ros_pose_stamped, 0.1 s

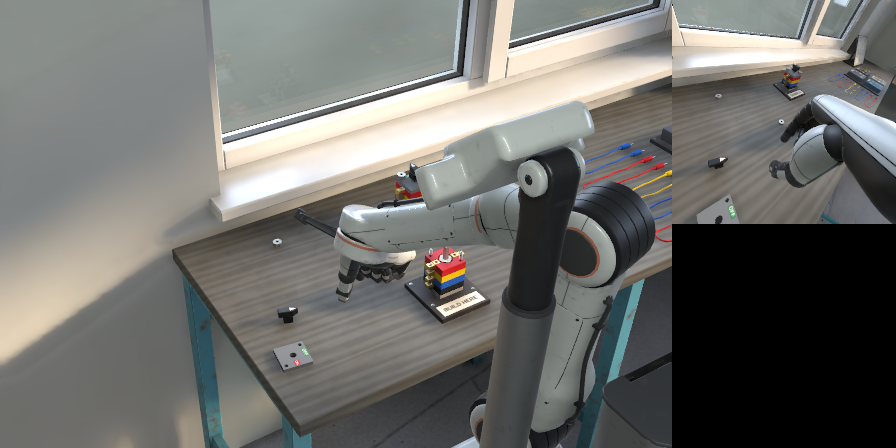R 516 4 117, 26 12 -96, 51 -86 3, 25, tips 21 35 177, 21 99 178, 9 62 106, -14 57 94, -30 55 84. Base. Camera -514 642 1128, 70 -41 -59, -50 -86 0
pose: {position: {x: 0.5156, y: 0.0043, z: 0.1165}, orientation: {x: -0.954, y: -0.262, z: -0.142, w: 0.025}}
gripper: {position: 0.0245}
thumb: {thumb_x: 0.0211, thumb_y: 0.0347, thumb_z: 0.1766}
index: {index_x: 0.0213, index_y: 0.0991, index_z: 0.1781}
middle: {middle_x: 0.0089, middle_y: 0.0619, middle_z: 0.1056}
ring: {ring_x: -0.0139, ring_y: 0.0570, ring_z: 0.0938}
little: {little_x: -0.0305, little_y: 0.0550, little_z: 0.0844}
base: {forward: 0.0000, left: 0.0000, turn_left: 0.000}

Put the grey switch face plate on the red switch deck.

pose: {position: {x: 0.5058, y: 0.0491, z: 0.1033}, orientation: {x: -0.976, y: -0.160, z: -0.150, w: 0.016}}
gripper: {position: 0.0250}
thumb: {thumb_x: 0.0207, thumb_y: 0.0343, thumb_z: 0.1762}
index: {index_x: 0.0211, index_y: 0.0983, index_z: 0.1785}
middle: {middle_x: 0.0088, middle_y: 0.0619, middle_z: 0.1057}
ring: {ring_x: -0.0136, ring_y: 0.0571, ring_z: 0.0935}
little: {little_x: -0.0302, little_y: 0.0549, little_z: 0.0843}
base: {forward: 0.0000, left: 0.0001, turn_left: 0.000}
